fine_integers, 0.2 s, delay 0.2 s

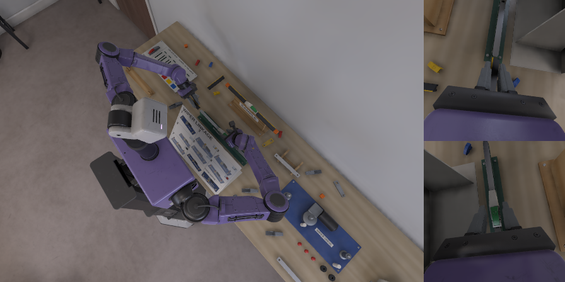R 408 7 873, -7 64 -77, 99 11 0, 36. L 381 256 864, 7 -64 -77, -100 -10 0, 19. Base. Camera 107 -314 2102, 17 26 -95, 81 -58 -1
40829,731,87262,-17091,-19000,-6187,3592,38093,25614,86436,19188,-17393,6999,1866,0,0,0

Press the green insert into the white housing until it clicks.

40837,732,87257,-17091,-18999,-6187,3592,38212,24734,85923,19189,-17394,7003,0,-2,0,-1
